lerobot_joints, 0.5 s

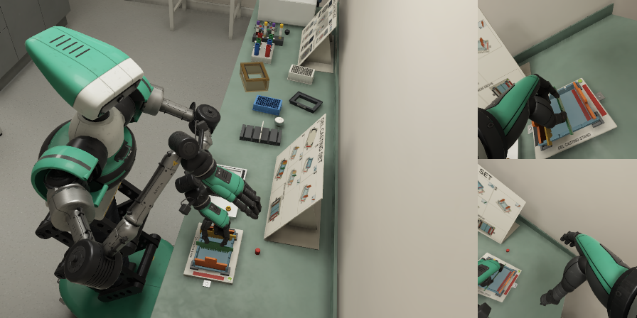R joints 104 57 -54 108 77 -103 45, 485 -232 1201, 0 0 -100, 100 0 0, 96, tips 15 -24 116, 21 118 117, 4 119 118, -13 119 114, -28 115 94. L joints 73 15 -84 108 31 -82 95, 438 -130 878, -1 -27 -96, -100 2 1, 21, tips 15 -21 124, 15 -71 125, 6 -43 68, -10 -41 61, -21 -40 55. Torso joints 237. Base. Camera 573 -909 2031, -7 71 -70, 98 16 6
{"right_j1.pos": 103.6, "right_j2.pos": 56.8, "right_j3.pos": -54.1, "right_j4.pos": 108.4, "right_j5.pos": 76.9, "right_j6.pos": -103.5, "right_j7.pos": 44.8, "right_grip.pos": 100, "right_thumb_x.pos": 14.7, "right_thumb_y.pos": -23.6, "right_thumb_z.pos": 115.7, "right_index_x.pos": 20.9, "right_index_y.pos": 118.1, "right_index_z.pos": 116.5, "right_middle_x.pos": 3.5, "right_middle_y.pos": 118.9, "right_middle_z.pos": 118.4, "right_ring_x.pos": -12.9, "right_ring_y.pos": 119.0, "right_ring_z.pos": 114.3, "right_little_x.pos": -28.4, "right_little_y.pos": 115.5, "right_little_z.pos": 93.8, "left_j1.pos": 73.3, "left_j2.pos": 14.8, "left_j3.pos": -84.2, "left_j4.pos": 108.0, "left_j5.pos": 30.6, "left_j6.pos": -82.3, "left_j7.pos": 95.1, "left_grip.pos": 22, "left_thumb_x.pos": 14.6, "left_thumb_y.pos": -21.2, "left_thumb_z.pos": 124.1, "left_index_x.pos": 14.7, "left_index_y.pos": -70.6, "left_index_z.pos": 125.1, "left_middle_x.pos": 6.4, "left_middle_y.pos": -43.3, "left_middle_z.pos": 68.5, "left_ring_x.pos": -9.8, "left_ring_y.pos": -41.1, "left_ring_z.pos": 60.9, "left_little_x.pos": -21.3, "left_little_y.pos": -40.0, "left_little_z.pos": 55.3, "t1.pos": 237.2, "forward.pos": 0.0, "left.pos": 0.0, "turn_left.pos": 0.0}

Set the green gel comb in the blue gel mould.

{"right_j1.pos": 103.6, "right_j2.pos": 56.8, "right_j3.pos": -54.1, "right_j4.pos": 108.4, "right_j5.pos": 76.9, "right_j6.pos": -103.5, "right_j7.pos": 44.8, "right_grip.pos": 100, "right_thumb_x.pos": 14.6, "right_thumb_y.pos": -23.8, "right_thumb_z.pos": 115.6, "right_index_x.pos": 21.0, "right_index_y.pos": 118.8, "right_index_z.pos": 116.4, "right_middle_x.pos": 3.6, "right_middle_y.pos": 118.9, "right_middle_z.pos": 118.3, "right_ring_x.pos": -12.8, "right_ring_y.pos": 119.6, "right_ring_z.pos": 114.0, "right_little_x.pos": -27.7, "right_little_y.pos": 115.1, "right_little_z.pos": 93.9, "left_j1.pos": 73.4, "left_j2.pos": 14.8, "left_j3.pos": -85.5, "left_j4.pos": 107.4, "left_j5.pos": 30.2, "left_j6.pos": -81.1, "left_j7.pos": 95.9, "left_grip.pos": 6, "left_thumb_x.pos": 13.9, "left_thumb_y.pos": -26.1, "left_thumb_z.pos": 124.0, "left_index_x.pos": 15.2, "left_index_y.pos": -66.2, "left_index_z.pos": 124.4, "left_middle_x.pos": 6.4, "left_middle_y.pos": -43.3, "left_middle_z.pos": 68.4, "left_ring_x.pos": -9.9, "left_ring_y.pos": -41.2, "left_ring_z.pos": 61.0, "left_little_x.pos": -21.0, "left_little_y.pos": -40.0, "left_little_z.pos": 55.2, "t1.pos": 237.3, "forward.pos": -0.1, "left.pos": 0.0, "turn_left.pos": 0.0}
